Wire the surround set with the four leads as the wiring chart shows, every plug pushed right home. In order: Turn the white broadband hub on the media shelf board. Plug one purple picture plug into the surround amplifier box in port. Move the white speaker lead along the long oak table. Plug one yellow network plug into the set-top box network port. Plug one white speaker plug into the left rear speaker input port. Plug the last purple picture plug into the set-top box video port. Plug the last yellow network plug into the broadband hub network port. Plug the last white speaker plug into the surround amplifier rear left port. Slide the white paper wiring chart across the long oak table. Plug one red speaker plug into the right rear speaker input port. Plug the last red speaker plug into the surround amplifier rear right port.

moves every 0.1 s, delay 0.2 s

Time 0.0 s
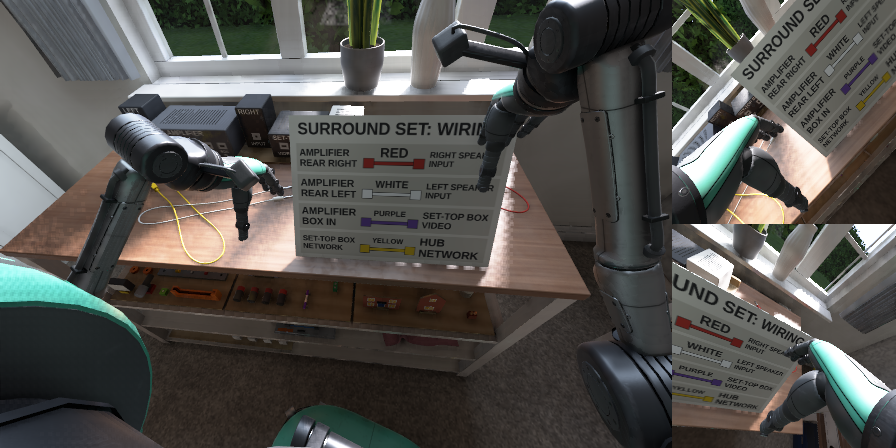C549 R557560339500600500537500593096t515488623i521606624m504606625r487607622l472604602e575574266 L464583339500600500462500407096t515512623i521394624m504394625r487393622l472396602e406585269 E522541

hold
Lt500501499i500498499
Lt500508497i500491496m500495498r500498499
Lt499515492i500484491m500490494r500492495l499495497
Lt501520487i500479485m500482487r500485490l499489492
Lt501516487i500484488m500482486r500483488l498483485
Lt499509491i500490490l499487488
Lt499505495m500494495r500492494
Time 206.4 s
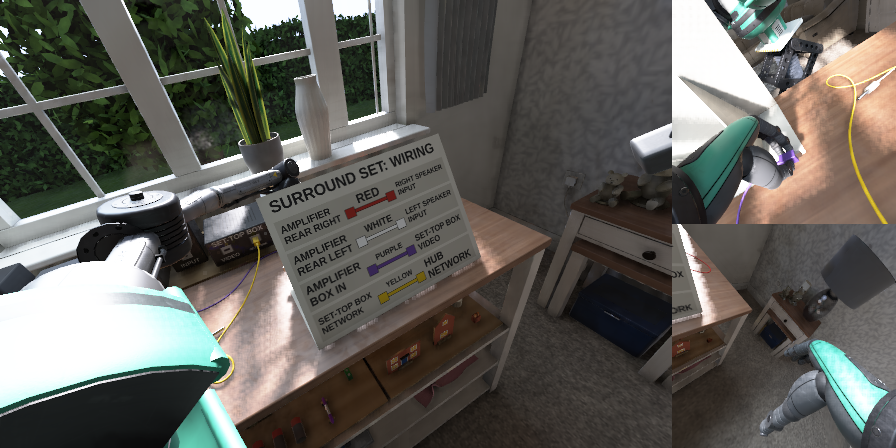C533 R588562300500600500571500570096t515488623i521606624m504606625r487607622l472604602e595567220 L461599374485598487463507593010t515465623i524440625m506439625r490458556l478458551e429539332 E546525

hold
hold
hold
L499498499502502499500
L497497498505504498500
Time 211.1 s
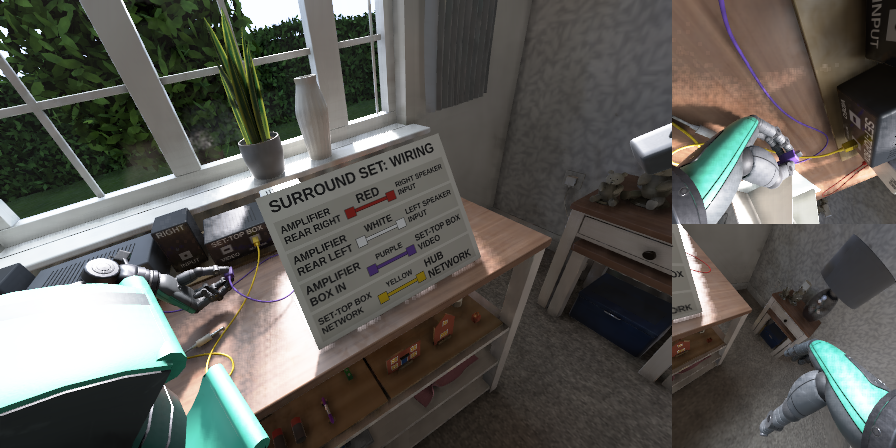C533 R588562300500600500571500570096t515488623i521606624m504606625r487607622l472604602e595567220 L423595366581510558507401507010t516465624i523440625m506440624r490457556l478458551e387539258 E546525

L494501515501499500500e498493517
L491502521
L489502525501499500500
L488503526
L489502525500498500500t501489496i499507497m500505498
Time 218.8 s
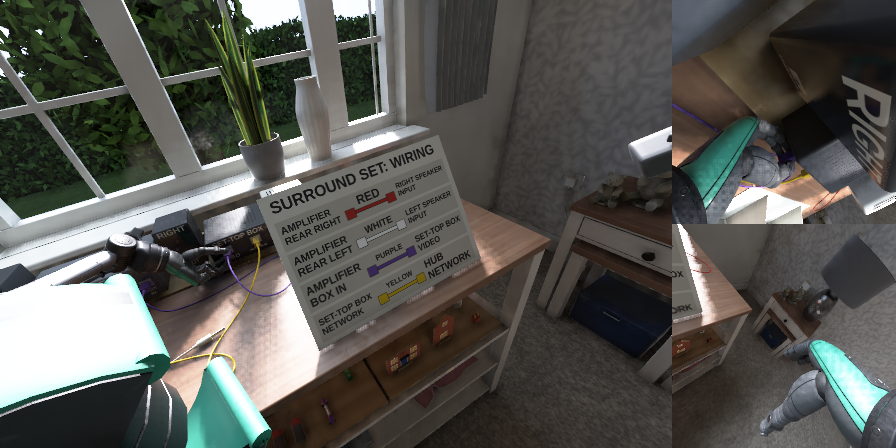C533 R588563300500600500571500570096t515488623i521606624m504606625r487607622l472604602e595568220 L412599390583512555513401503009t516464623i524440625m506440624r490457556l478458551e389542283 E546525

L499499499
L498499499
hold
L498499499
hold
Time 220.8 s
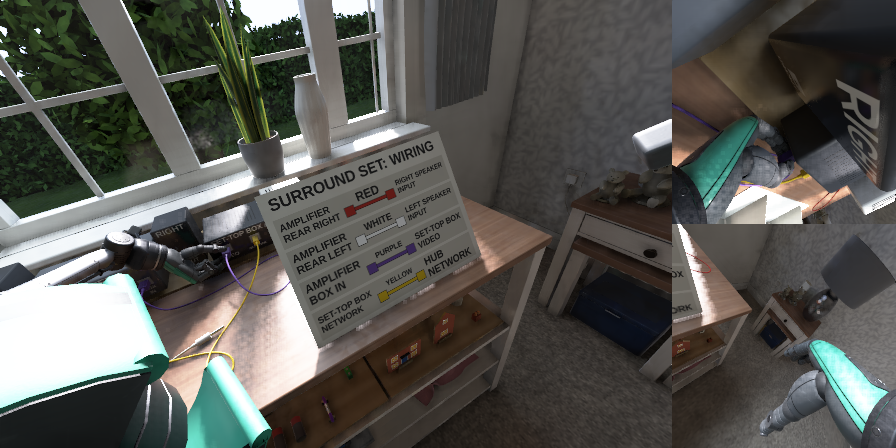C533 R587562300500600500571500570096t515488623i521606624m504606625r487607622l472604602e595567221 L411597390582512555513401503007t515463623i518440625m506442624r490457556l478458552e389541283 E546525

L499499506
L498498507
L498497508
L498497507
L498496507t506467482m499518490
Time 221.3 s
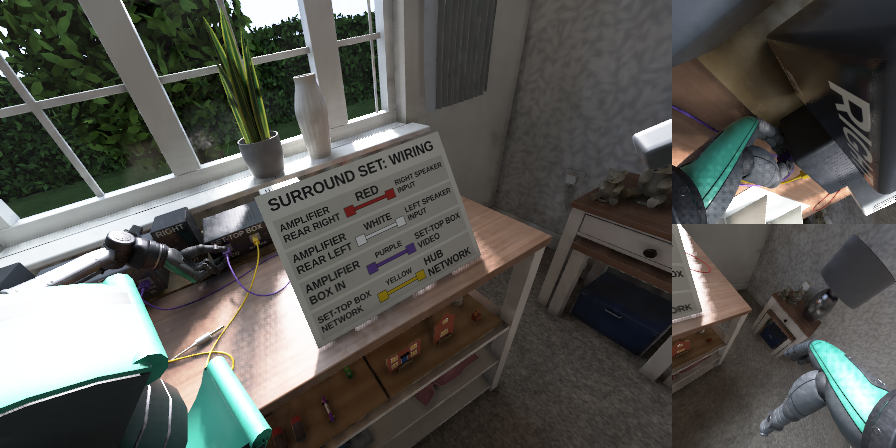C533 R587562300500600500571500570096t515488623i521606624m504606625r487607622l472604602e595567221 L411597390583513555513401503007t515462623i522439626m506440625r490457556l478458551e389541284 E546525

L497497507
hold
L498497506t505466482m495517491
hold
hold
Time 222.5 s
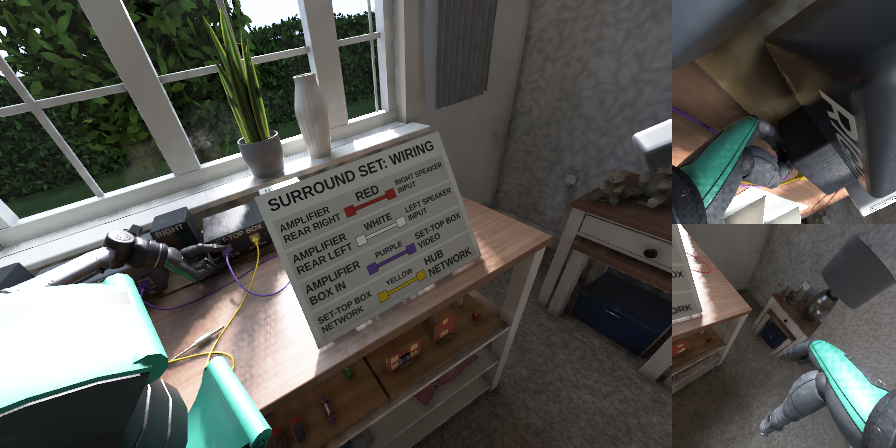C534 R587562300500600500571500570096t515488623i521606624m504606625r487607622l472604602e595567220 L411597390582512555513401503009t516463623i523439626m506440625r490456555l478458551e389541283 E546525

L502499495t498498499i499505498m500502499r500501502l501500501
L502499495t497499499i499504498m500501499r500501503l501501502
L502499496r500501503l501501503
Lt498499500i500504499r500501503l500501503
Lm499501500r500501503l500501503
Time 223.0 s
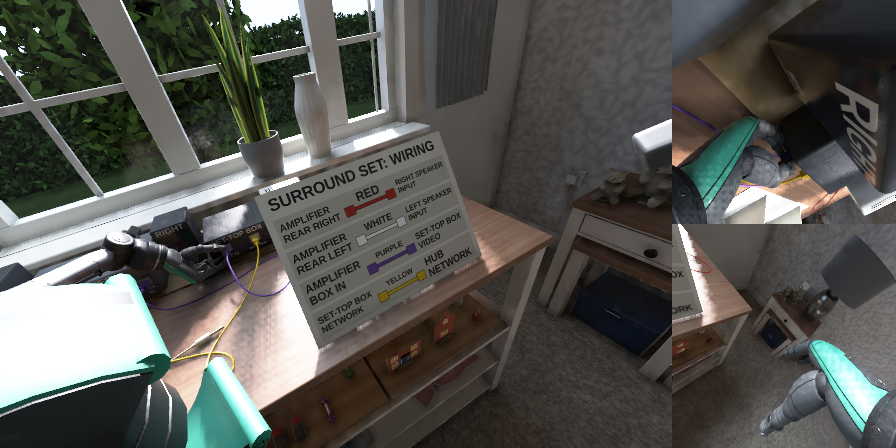C534 R587562299500600500571500570096t515488623i521606624m504606625r487607622l472604602e595567220 L411597389582512556513401503011t516465624i524438626m507439625r490457557l479459552e389541281 E546525

Lt499500500i499503499
Lt500496499i499505499m500502500r500501502l501501502
Lt501484494i498511497m500507497
Lt503471487i497517494m499513494r500500499l500499499
L500499500t504464481i496522491m499517491r500500497l500500498
L499498501l500499498
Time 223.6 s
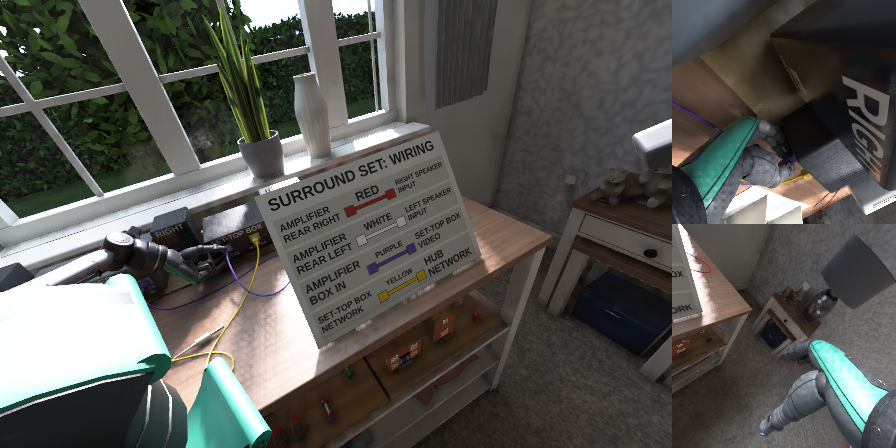C534 R587562299500600500571500570096t515488623i521606624m504606625r487607622l472604602e595567220 L412597389582512555513401503010t515464624i524439626m507440625r490459562l479461556e389541281 E546525

L499498502t503468483i497520491m499516492r500500497l501499498
L499498504t504467482i497521491l501499498
L498498505t504466481i496522490r499499498l500499498
L498497506m497517491
L498496506r500499498l500499499
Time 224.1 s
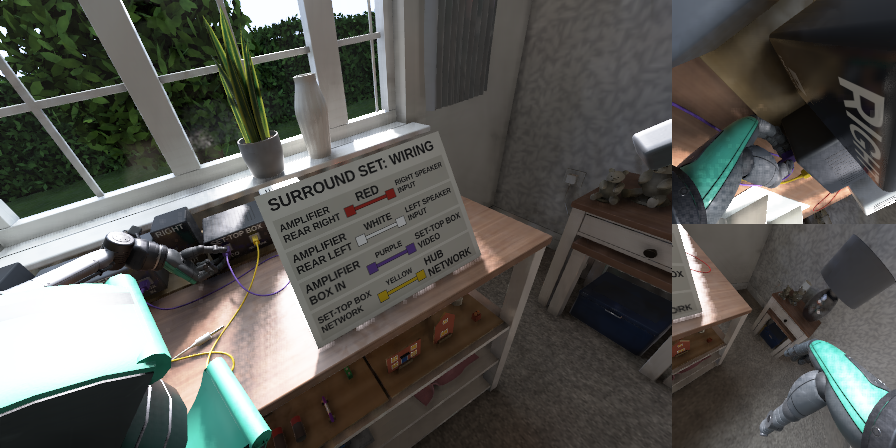C533 R587562300500600500571500570096t515488623i521606624m504606625r487607622l472604602e595567221 L412597389583513555513401503007t514462623i525440626m509440625r490459558l479459553e389541283 E546525

L498496506
L497496507
L497495507
L496496507
hold
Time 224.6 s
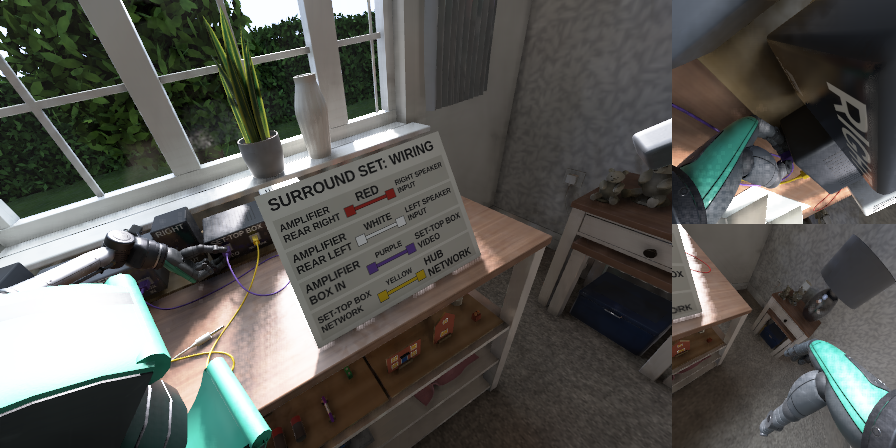C533 R587562300500600500571500570096t515488623i521606624m504606625r487607622l472604602e595567221 L411597390583513554513401504007t512462623i522439626m509439625r490458556l478458551e389541284 E546525

L497497507
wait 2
L498497506
L498498504
L499499501
L500499498
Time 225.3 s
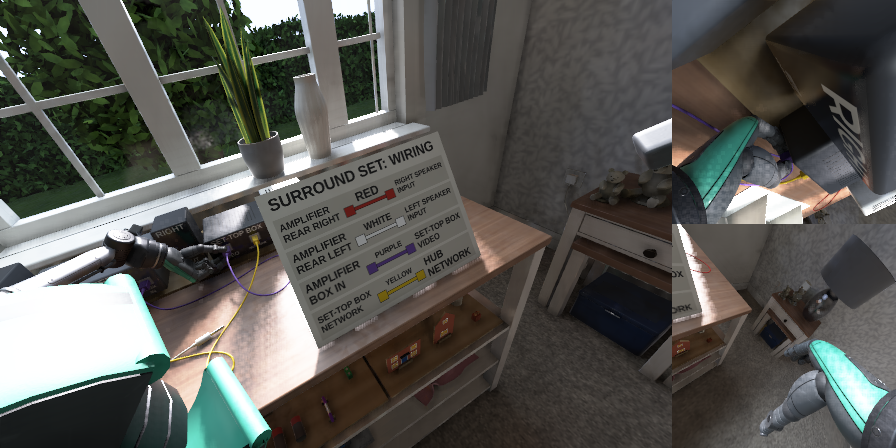C533 R587562300500600501571500570096t515488623i521606624m504606625r487607622l472604602e594567221 L411597390583513554513401504007t512462623i521439626m509439625r490458556l478458551e389541284 E546525

L501499498
L500499498t505474488i499516494m497514494r500499500
L500498498500500502500t501491497i500506498m499505498r500499500
L500498499499500504500t499500500i499500500m500499500r500501500
L500498499498500505500t499501500i499499500r500501500
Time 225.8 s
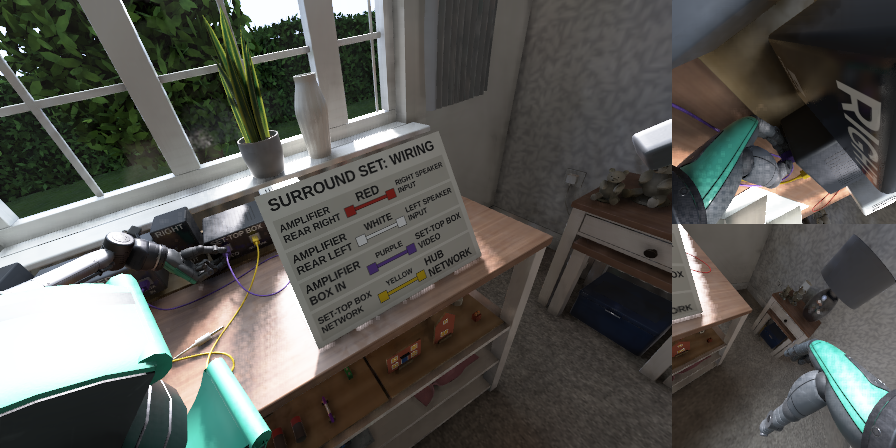C534 R587562300500600500571500570096t515488623i521606624m504606625r487607622l472604602e595567220 L412597389582512555513401503008t513462623i522439626m509439625r490458556l478458551e389541282 E546525

L499498499498500505500t499499500i499501500
L496498496498500504500t499500499i500501499m500500499
L493496492t499503499i499497499m501497499
L493495485t501507500i500496499m499496499r500502502l500500502
L498494478t502507501i501497500r500501506l501502505
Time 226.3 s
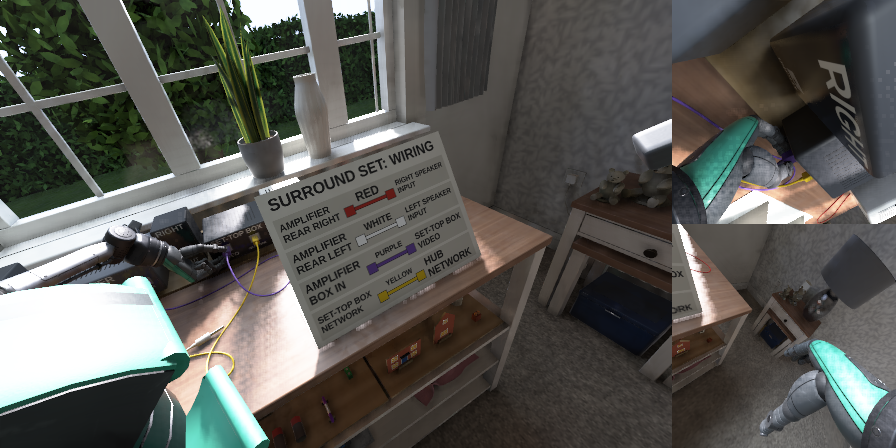C534 R587562300500600500571500570096t515488623i521606624m504606625r487607622l472604602e595567220 L411597389581520555521402506012t513464623i522436626m509437625r490458556l478458551e389537282 E546525

L504493472i501500500m499500500r500500505l500501503
L508493468t501502501i501501500m499501501r500500503l501502503e496494467
L510493466m499501501r499500502l500502503e497494466
L510493467i501501500e499492467
L509495473r500500502l500500502e501492474
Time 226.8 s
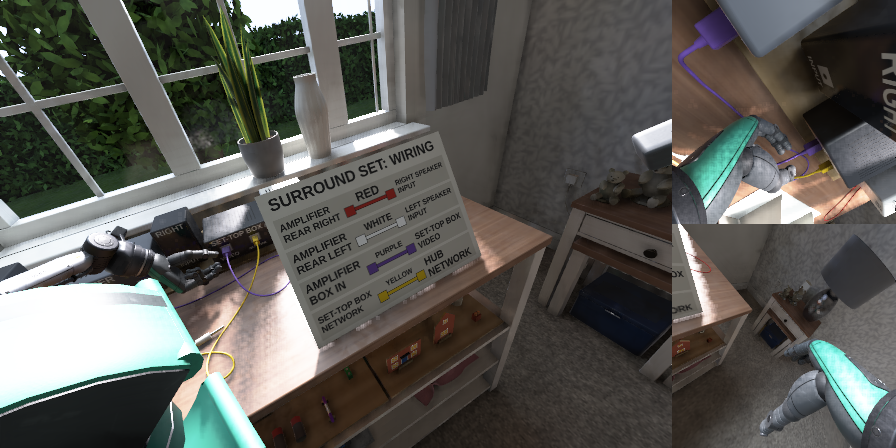C533 R587562300500600500571500570096t515488623i521606624m504606625r487607622l472604602e595567220 L411594377581521555521402506022t514471624i523434625m508434625r491459562l479460556e387534270 E546525

L507496481r500500502e502495481
L504497490r500500502l500500501
Lr500500502
hold
hold
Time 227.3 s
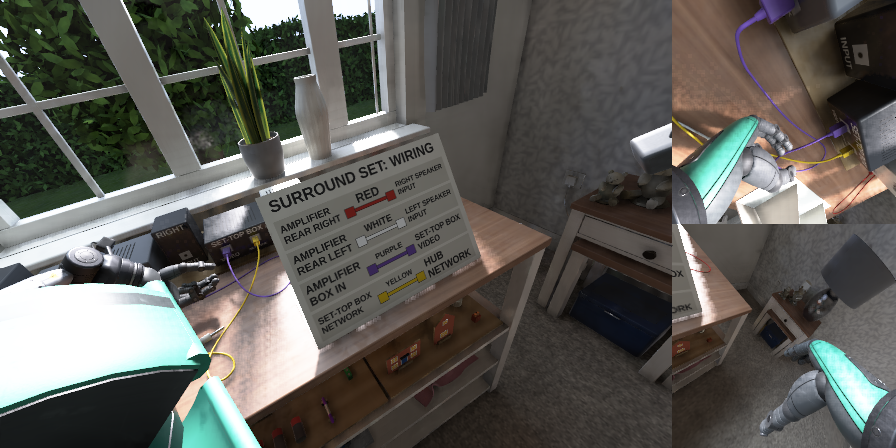C533 R588562300500600500571500570096t515488623i521606624m504606625r487607622l472604602e595567220 L415592365581521555521402506022t515472624i524435625m507434625r490460565l479461559e387531258 E546525

L497499500498498502500
L494498500497496504500
L490496500494494507500
L486495500492492509500
L484494500490490510500
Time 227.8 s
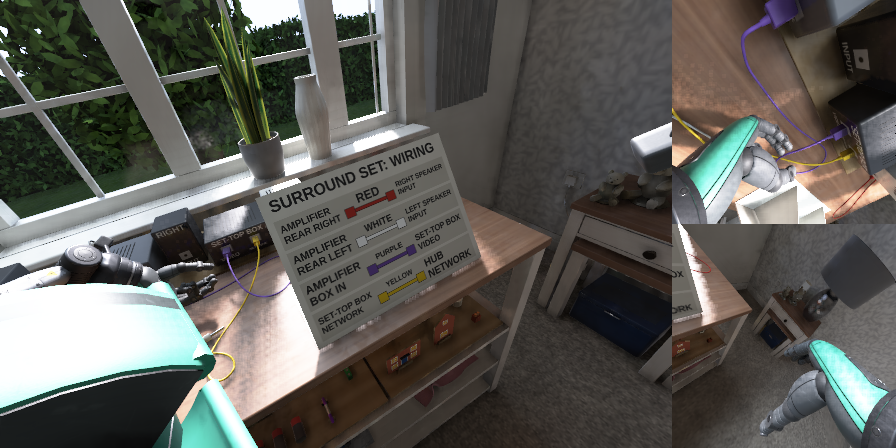C533 R588562300500600500571500570096t515488623i521606624m504606625r487607622l472604602e595567220 L413592364578526557524404510022t515472624i524435625m507434625r490460566l478461559e388526259 E546525

L483494499490489511500
L482494497490489512500
L481493495490490511500
L481493493489490511500
L480493492489489511500
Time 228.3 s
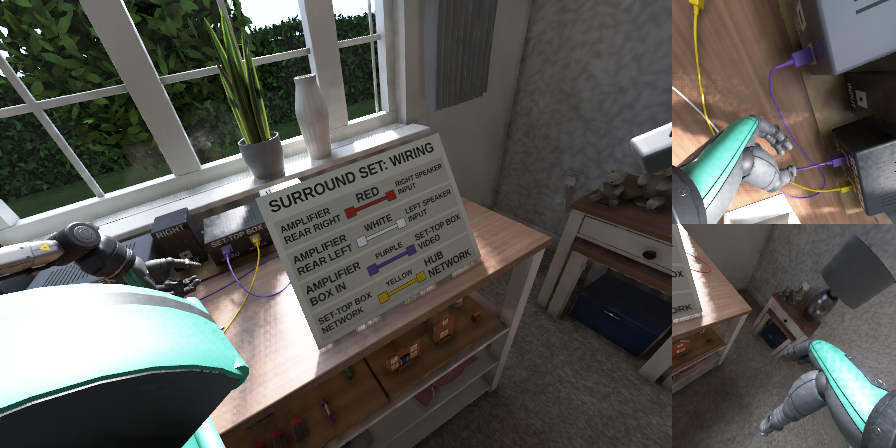C533 R588562300500600500571500570096t515488623i521606624m504606625r487607622l472604602e595567220 L405590364561548563537412531022t515472624i524435625m507434625r490460566l478461559e390512263 E546525

L480494491490489511500e510477510
L479494489490489511500e510480509
L479495487490490512500
L479496486489490512500
L480496484489489511500
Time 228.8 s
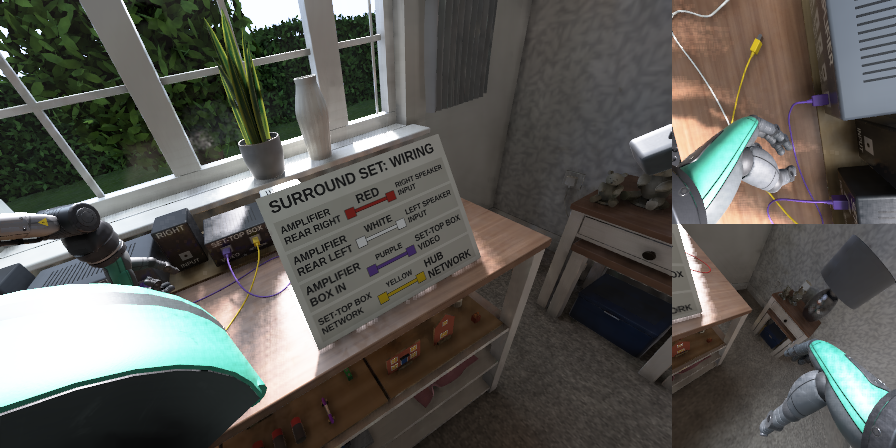C533 R588563300500600500571500570096t515488623i521606624m504606625r487607622l472604602e595567220 L393588359537570561545429554022t515472624i524435625m507434625r490460566l478461559e396499268 E546525

L480497483490489511500
L479497482490490511500
L479498481490490511500
L480498480489489511500
L481499479489489511500
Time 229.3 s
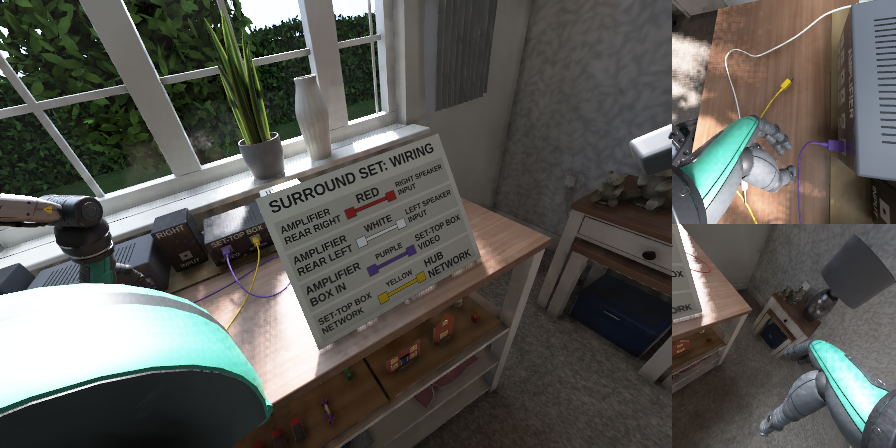C533 R588563300500600500571500570096t515488623i521606624m504606625r487607622l472604602e595567220 L381587350510586550545451575022t515472624i524435625m507434625r490460566l478461559e403490275 E546525

L482499479490489512500e509495514
L482499478490489512500
L483498478489490511500
L484498478489490511500
L486498478490490511500
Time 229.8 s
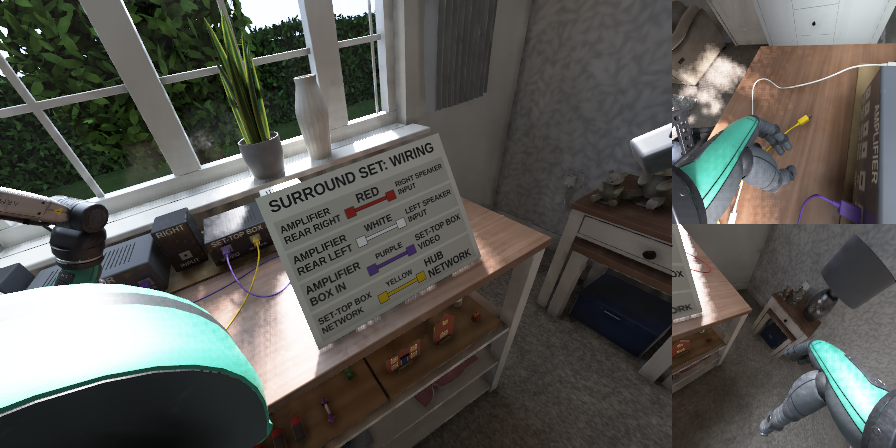C533 R588562300500600500571500570096t515488623i521606624m504606625r487607622l472604602e595567220 L368587337481593530535478591022t515472624i524435625m507434625r490460566l478461559e409485284 E546525

L487498479491490511500
L490498484493492508500
L493499490495495505500
L497500495
L499500498499499501500
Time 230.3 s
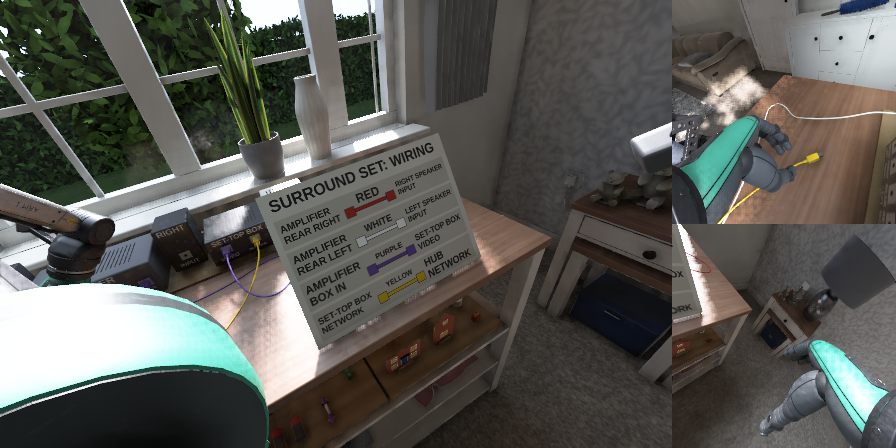C533 R588562300500600500571500570096t515488623i521606624m504606625r487607622l472604602e595567220 L361586327462592511522497598022t515472624i524435625m507434625r490460566l478461559e412485290 E546525

L500499499
hold
L500500500
L499503500
L497507500500501500500
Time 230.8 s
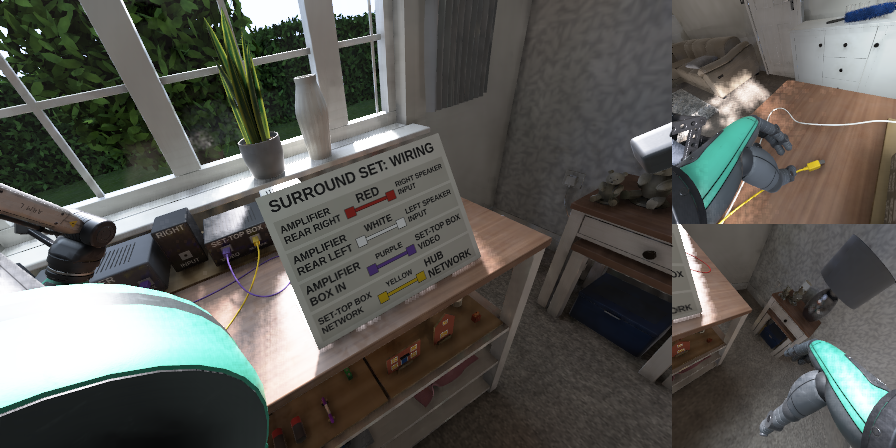C533 R588562300500600500571500570096t515488623i521606624m504606625r487607622l472604602e595567220 L360586325460591508520500598022t515472624i524435625m507434625r490460566l478461559e412485292 E546525

L494512500
L491517501500501500500
L491520501500502500500
L492520501
L493515500500501500500
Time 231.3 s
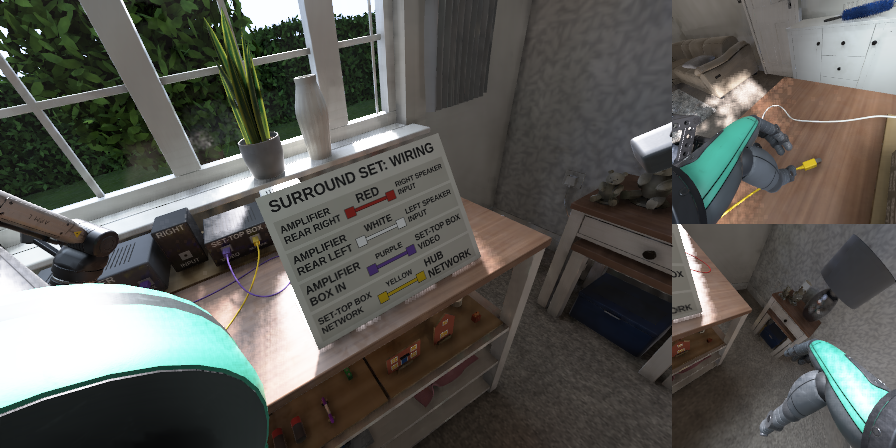C533 R588562300500600500571500570096t515488623i521606624m504606625r487607622l472604602e595567220 L357593325460591509522500598022t515472624i524435625m507434625r490460566l478461559e410490295 E546525

L495509500
L498504500
hold
hold
L497503500499501500500
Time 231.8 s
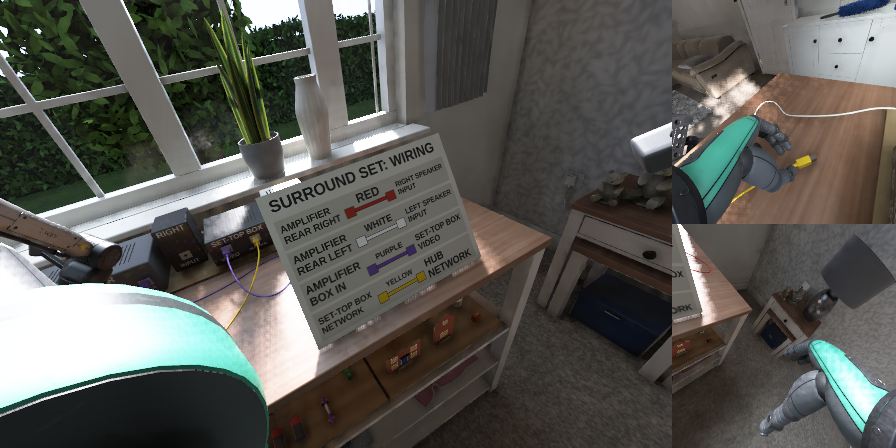C533 R588562300500600500571500570096t515488623i521606624m504606625r487607622l472604602e595567220 L355598326460591509523500597022t515472624i524435625m507434625r490460566l478461559e409493298 E546525

L492506501498501501500
L488511503496500501500
L487513504495500501500e493519511
L490513503
L494512501499500501500
L498511500
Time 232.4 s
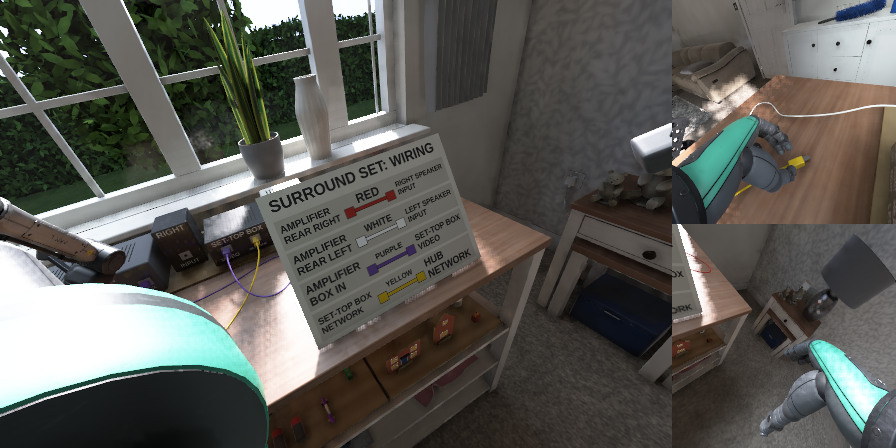C533 R588563300500600500571500570096t515488623i521606624m504606625r487607622l472604602e595567220 L351602327460591505523506597022t515472624i524435625m507434625r490460566l478461559e407499301 E546525

L500510500
L500508500
L499506500
hold
hold
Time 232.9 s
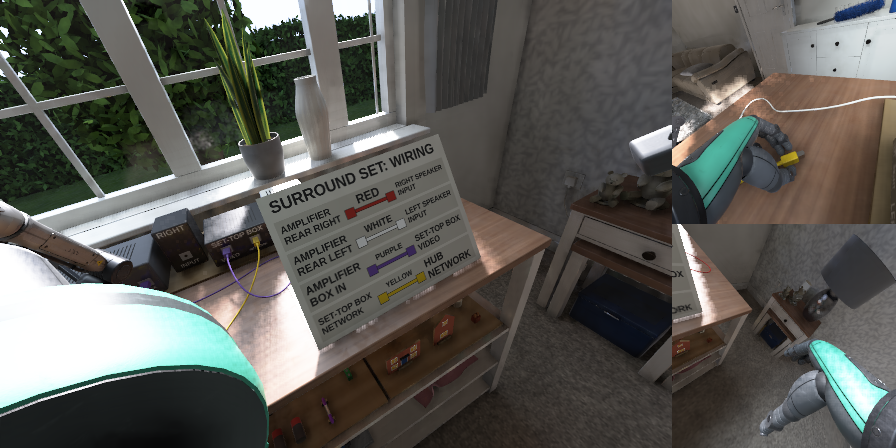C533 R588563300500600500571500570096t515488623i521606624m504606625r487607622l472604602e595567220 L349609327459591504523507597022t515472624i524435625m507434625r490460566l478461559e406504305 E546525

hold
L501501500
L500503500
L500503500
L500503500m499500500
L500504500
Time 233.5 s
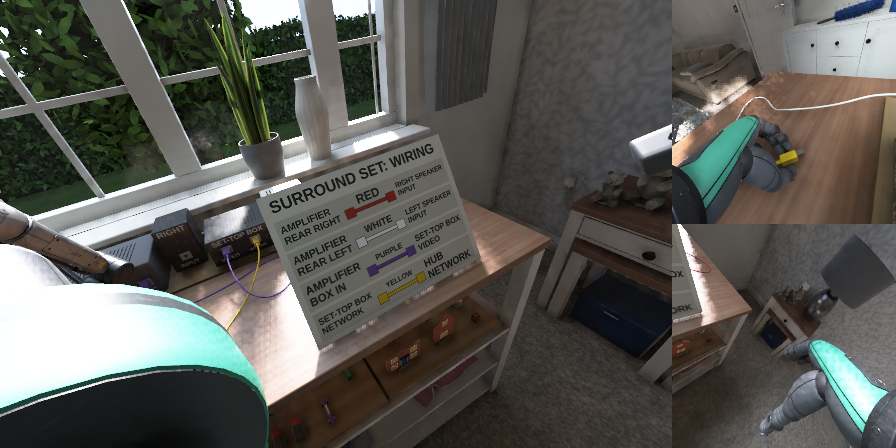C533 R588563300500600500571500570096t515488623i521606624m504606625r487607622l472604602e595567220 L349609327459591504523507597022t515472624i524435625m507435625r490460566l478461559e406505305 E546525

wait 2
L500502499t500499500
L500501499t501493498i499503499m500503499r500500499
L500501499t501486496i499506498m500505498r500500497l501499498
Lt502484495i499508498m500507498l501499497
Lt501490497r500500497
Lt500496499i500504499m500503499r500500497l501500498
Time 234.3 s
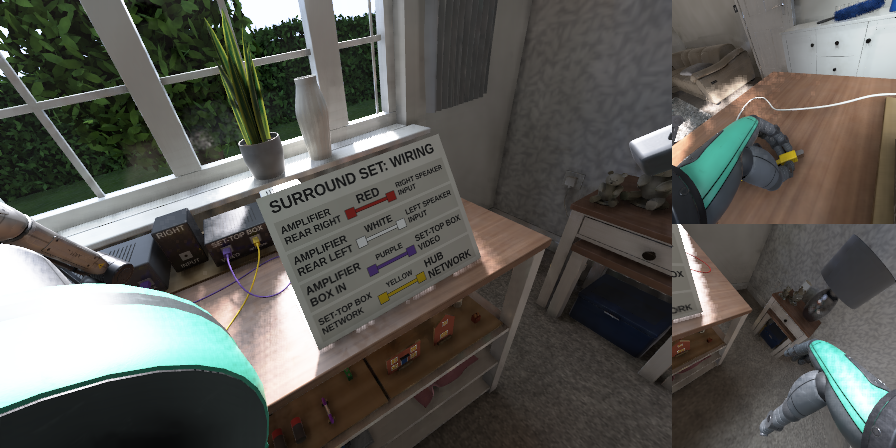C533 R588563300500600500571500570096t515488623i521606624m504606625r487607622l472604602e595567220 L349610327459591504523507597010t516463622i523438624m506438624r490460564l479460557e406505305 E546525

L500500500r500500497l500500498
Lt501495499m499503499r500500497l500500498
L500499500r500500497l500500498
L500493500
L500485500t501493498r500499498l500499498
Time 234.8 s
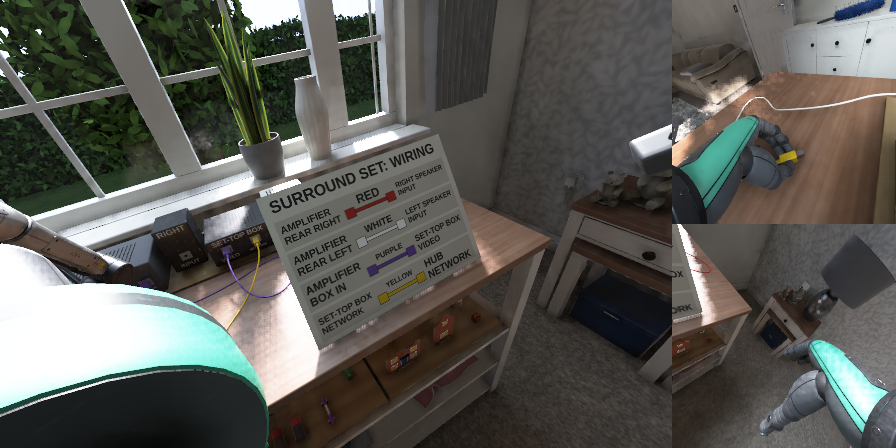C533 R588563300500600500571500570096t515488623i521606624m504606625r487607622l472604602e595567220 L349610327459591504523507597010t515464623i524439624m506438624r490460560l479460554e406505305 E546525

L500474499
L500468499
L500471500i499504499r499499499l500499499
L500480500
L499490500
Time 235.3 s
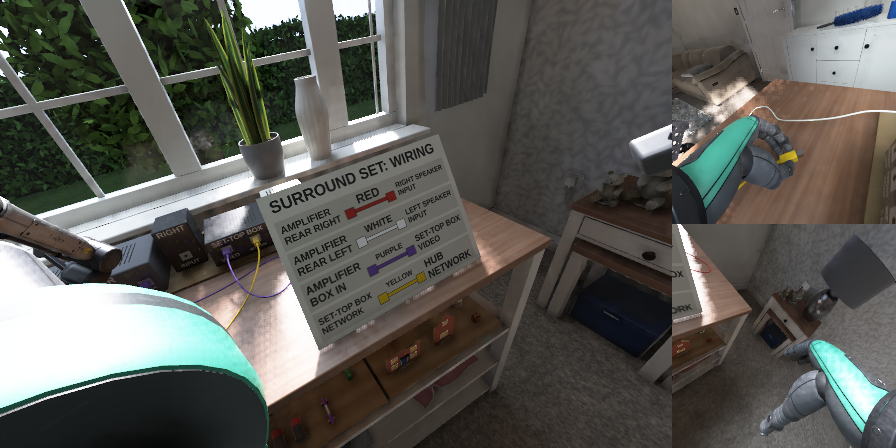C533 R588563300500600500571500570096t515488623i521606624m504606625r487607622l472604602e595567220 L349597327459591504523506597010t516464623i524439624m506439624r490459557l478459552e408496300 E546525

Lr500499499
L500499500499500500500
hold
hold
L506496502502501498500e499496492
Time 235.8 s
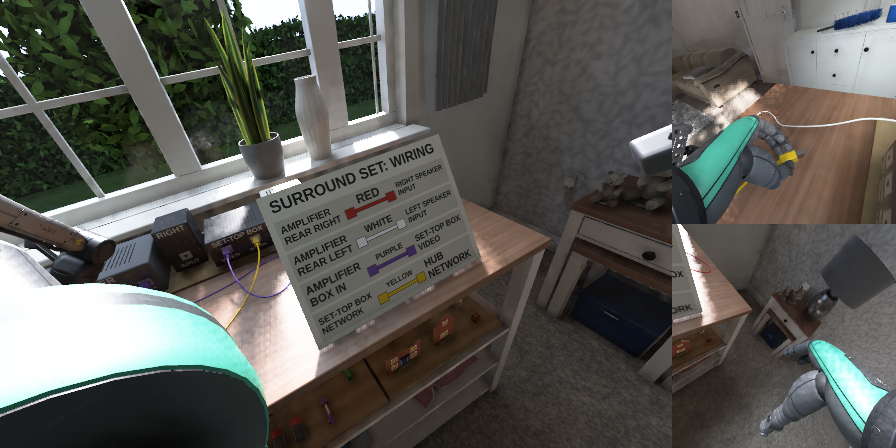C533 R588563300500600500571500570096t515488623i521606624m504606625r487607622l472604602e595567220 L349594327459591503523507597010t516464623i523439624m506439624r490458556l478458551e408495300 E546525

L513490505504502496500
L523482508507504494500
L531477511510506492500t500492498i499505499m500503500
L537476513512507490500t500490497m500504499
L538479515512506490500t501489496i499506498m500505498
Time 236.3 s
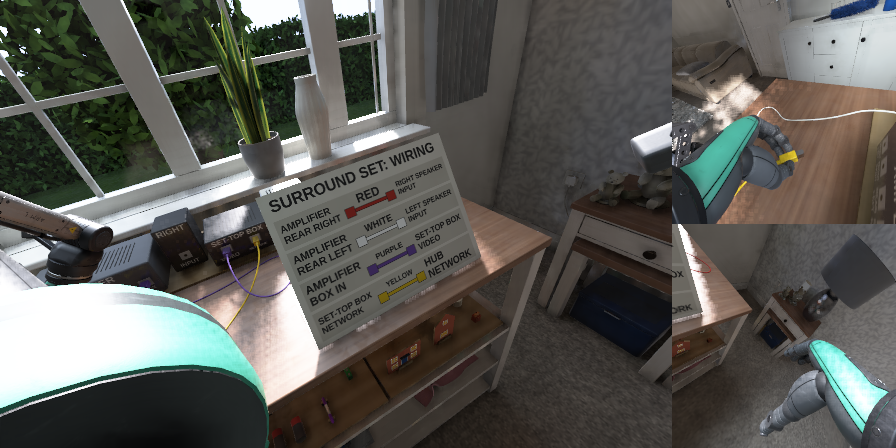C533 R588562300500600500571500570096t515488623i521606624m504606625r487607622l472604602e595567220 L358588330467593514529496596010t515464623i523439625m506438624r490458556l478458551e410487291 E546525

L533487514510505491500t501488496i499507498m500506498e495494471
L527495512508505492500i499508498m500507498e474516463
L523499510507504493500e461535459
L524498511509504493500t501492497i500505498m500504498r500499499e462545462
L532498515511505491500t501490497i500505498m500505498e469547469
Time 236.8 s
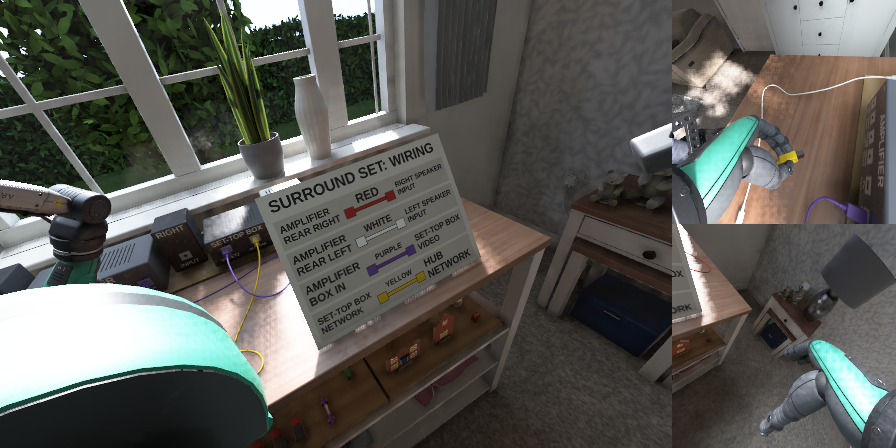C533 R588563300500600500571500570096t515488623i521606624m504606625r487607622l472604602e595567220 L376581338483593533536474590009t515464623i523440625m506439625r490458556l478458551e402490273 E546525

L539499519513507489500t501491497m500504498e478541478
L542500521513507489500t501492498i499504499m500503499e486531487
L542500520513507489500e492521492
L542499520513508489500e494516495
L542499520513508489500t502490497i499505499m500505498e495515497
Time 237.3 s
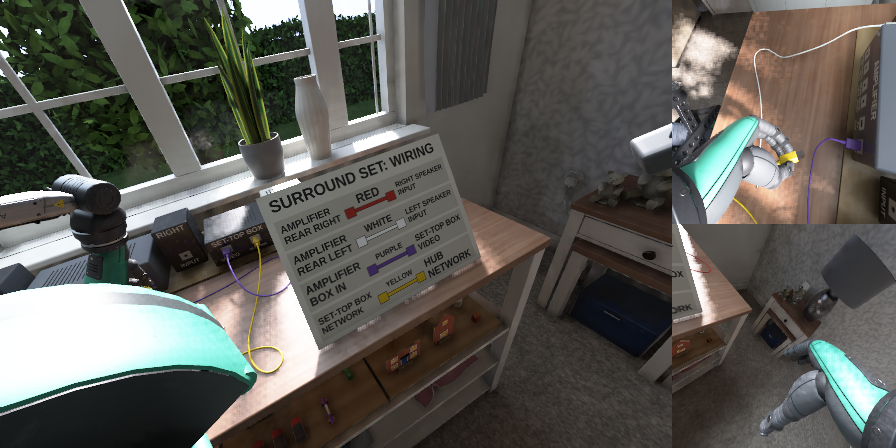C533 R588562300500600500571500570096t515488623i521606624m504606625r487607622l472604602e595567220 L396580349504584554538449577010t515464623i523440625m507439625r490457556l478458551e392508262 E546525

L542500521514508488500t502488496i499506498e495516501
L541502523514507488500t502487495i499507498m499506497e495517504
L540503526513507488500e495517508
L539505527513508489500t502486495i499508497m499507497e496517512
L539505528514508489500e496517513
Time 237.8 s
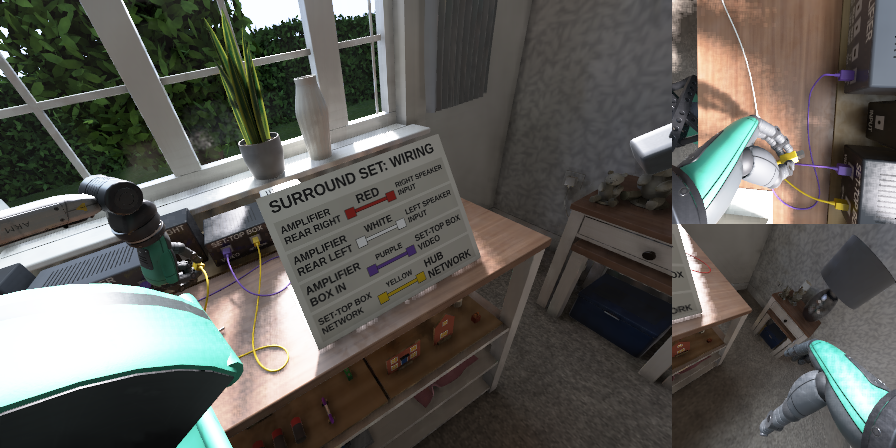C533 R588563300500600500571500570096t515488623i521606624m504606625r487607622l472604602e595567220 L420580361528565570534425556009t515464623i523439625m506439624r490457556l478458551e389517264 E546525

L539505528514508488500e497517515
L539506528513508488500e498517518
L539506528513507489500e500517521
L540506529514507489500e501516522
L538507530513507490500e503514526
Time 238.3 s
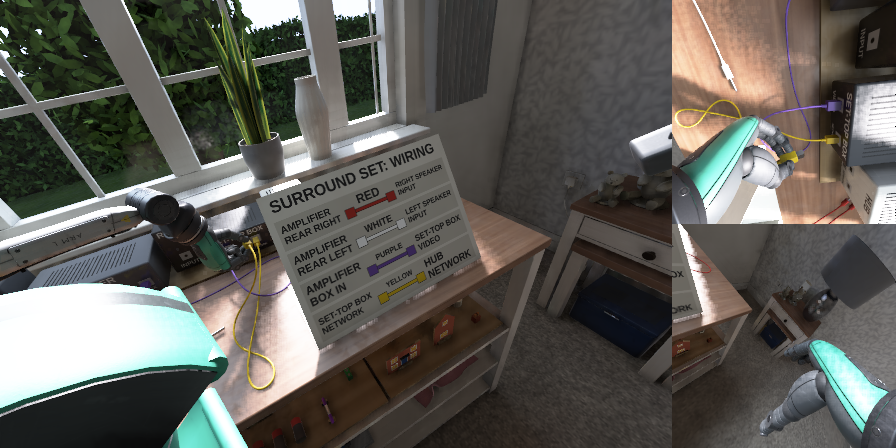C533 R588563300500600500571500570096t515488623i521606624m504606625r487607622l472604602e595567220 L439581375548542577524409534009t515464623i523440625m506439624r490457556l478458551e388524271 E546525

L536509532511506491500e505512531
L534512534509505492500e509511537
L531516537507504494500e512510540
L527518538506503496500e517509543
L523517537504502497500e518507539
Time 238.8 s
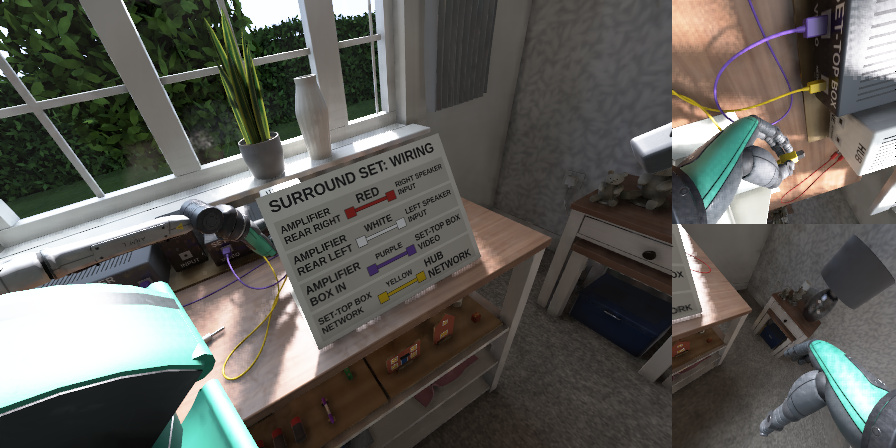C533 R588562300500600500571500570096t515488623i521606624m504606625r487607622l472604602e595567220 L460584392561517577511401513009t515464623i523440625m506439624r490457556l478458551e390531287 E546525

L515517532503501498500
L506515526
L500513520
L497509513500500500500
L497506507t501489496i499507498m500506498
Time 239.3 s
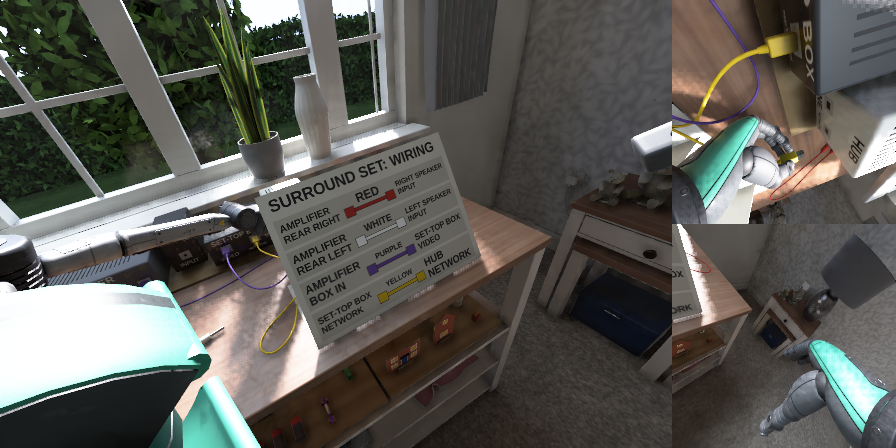C533 R588562300500600500571500570096t515488623i521606624m504606625r487607622l472604602e595567220 L468592409564509576507400506009t515464623i523440625m506439624r490457556l478458551e398534305 E546525

L498503503t501490497i499506499m500505499
Lt501491498
Lt501491497
Li500505498
L499500501
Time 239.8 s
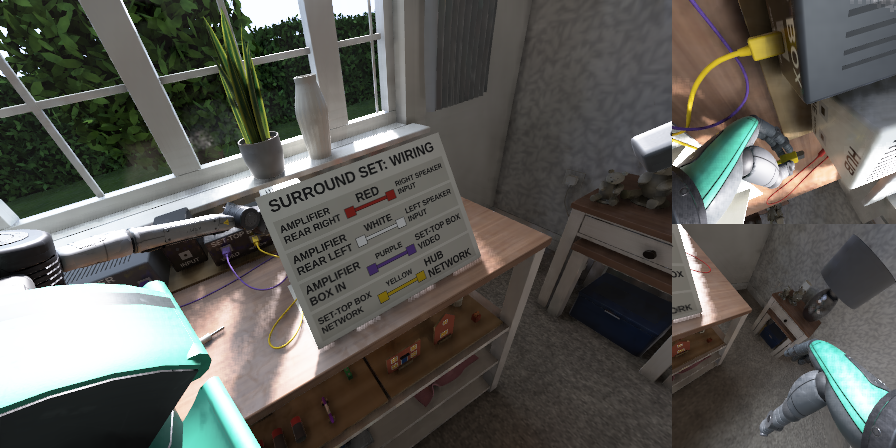C533 R588562300500600500571500570096t515488623i521606624m504606625r487607622l472604602e595567220 L468594412564509576507400506010t515464624i523440625m506439625r490457556l478458551e401535308 E546525

L497501502500501500500
L493503504
L490504507500502500500
L488505509500502500500
L490504510500502500500
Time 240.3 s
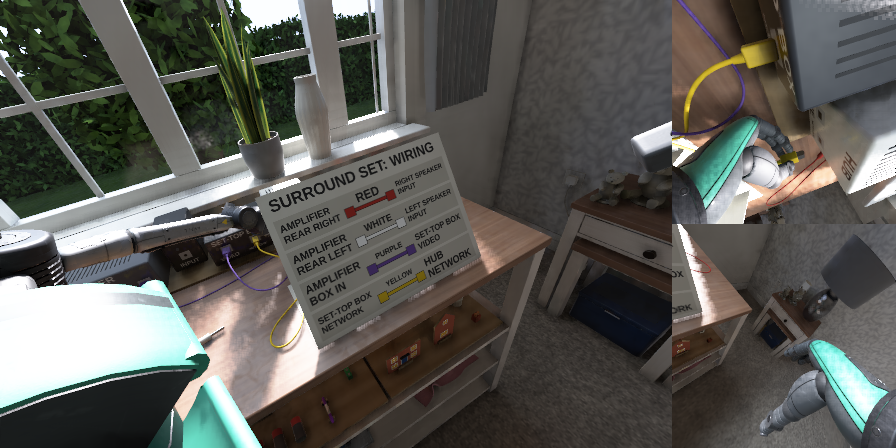C533 R588562300500600500571500570096t515488623i521606624m504606625r487607622l472604602e595567220 L465595414565509575507400506009t515464623i524440625m506439625r490457556l478458551e401535309 E546525

L493503509
L496501506
L498501503
hold
hold
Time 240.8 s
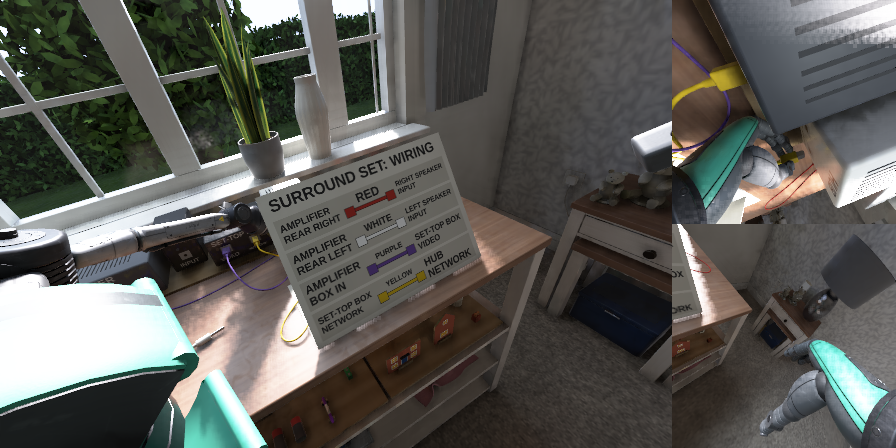C533 R588562300500600500571500570096t515488623i521606624m504606625r487607622l472604602e595567220 L462597418567509574507400506009t515464623i524440625m506439625r490457556l478458551e402536310 E546525

hold
L500499501
L499499503
L499499504
L498500504500499500500
L498499503
L499499502
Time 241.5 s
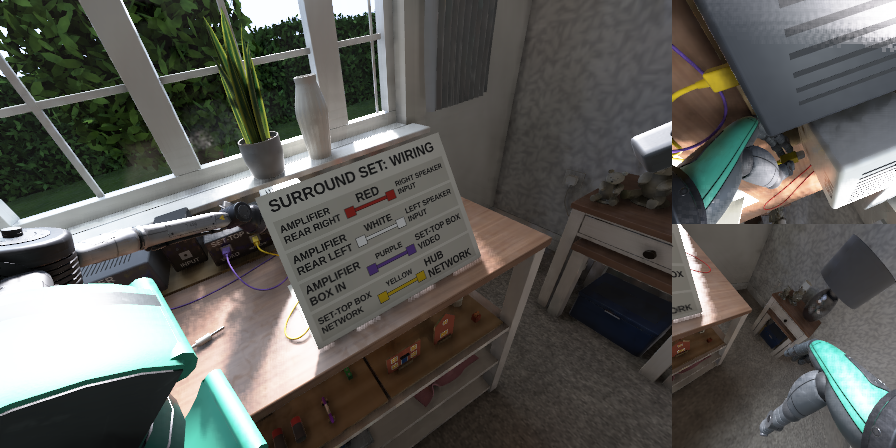C533 R588562300500600500571500570096t515488623i521606624m504606625r487607622l472604602e595567220 L462597419567509574507400506009t515464623i524440625m506439625r490457556l478458551e403537312 E546525

L499500501
L499501501
hold
L500500501
L500499502
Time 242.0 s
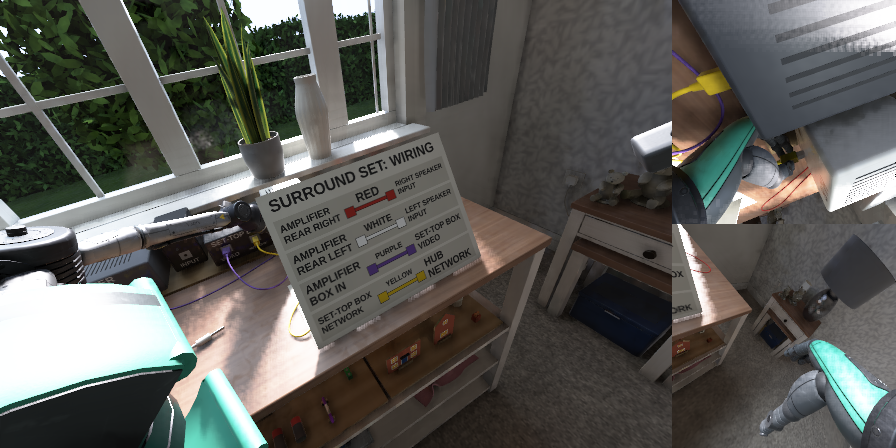C533 R588562300500600500571500570096t515488623i521606624m504606625r487607622l472604602e595567220 L461597420566509575507400506009t515464623i524440625m506439625r490457556l478458551e404537312 E546525

hold
L499499503t503488496i499506498m500506497
L498499503t503487496m500507497
Lt503485495i498507498
hold
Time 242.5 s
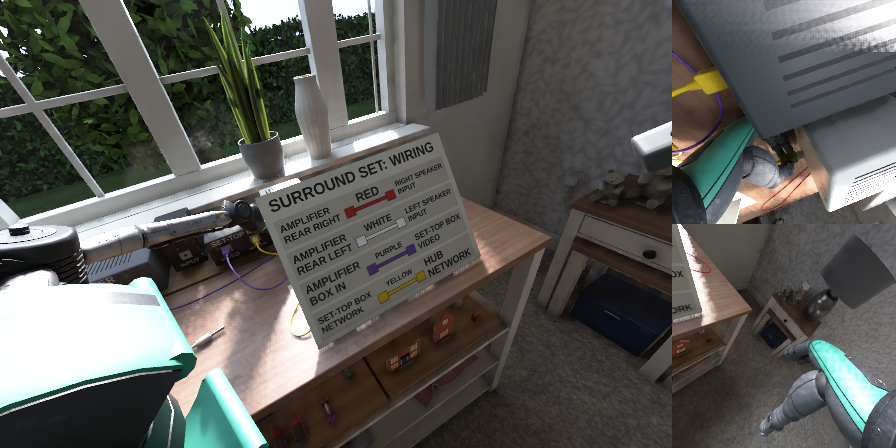C533 R588562300500600500571500570096t515488623i521606624m504606625r487607622l472604602e595567221 L461597421566510574507400506009t515464623i524440625m506440625r490457556l478458551e404537313 E546525

Lm499507497
hold
hold
hold
L499500500
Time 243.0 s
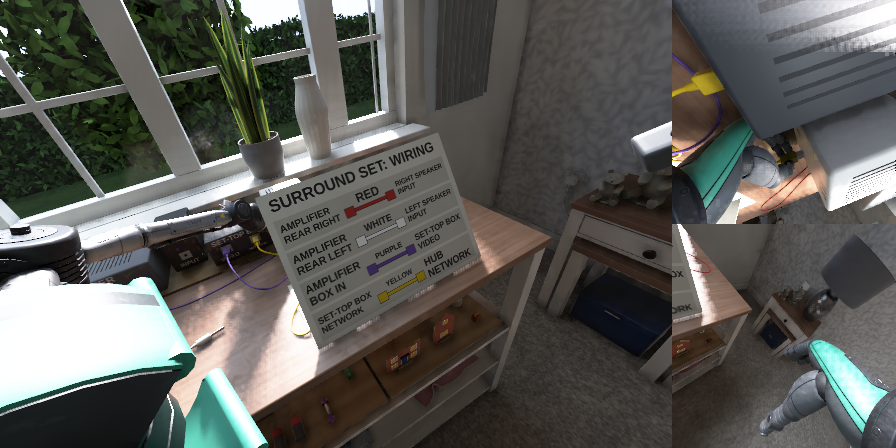C533 R588562300500600500571500570096t515488623i521606624m504606625r487607622l472604602e595567221 L461597421566509574507400506009t515464623i522440625m506440625r490457556l478458551e404537313 E546525

L499499499
L498499499
Lt503488496i500507498m500506497
L498499500t502491497i500506498m500505498
hold
Lt502489497
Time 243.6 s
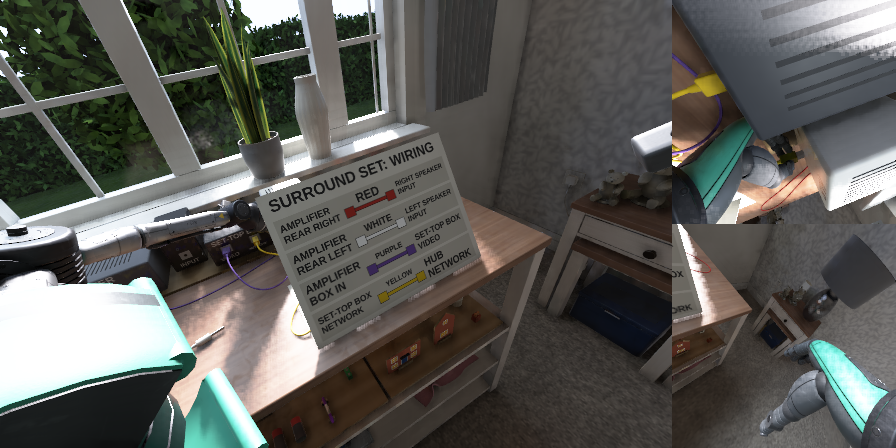C533 R588562300500600500571500570096t515488623i521606624m504606625r487607622l472604602e595567220 L460597420566509574507400506009t516464623i523440625m506440624r490457556l478458551e403537312 E546525

L499499501t502487496i499507498m500506498
Lt502485495i499508497m500507497
L500500502
hold
L499500502
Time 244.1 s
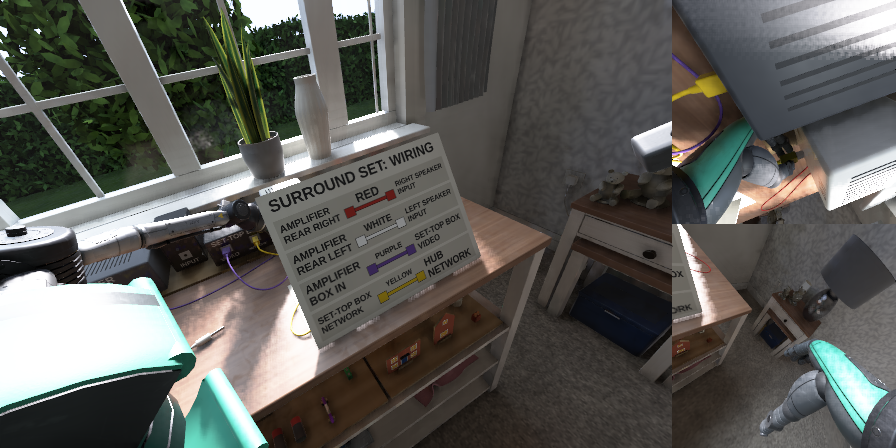C533 R588562300500600500571500570096t515488623i521606624m504606625r487607622l472604602e595567221 L460597420566510574507400506009t516464624i523440625m506440625r490457556l478458551e403537312 E546525

L499499502
L499499502
hold
hold
L500499499
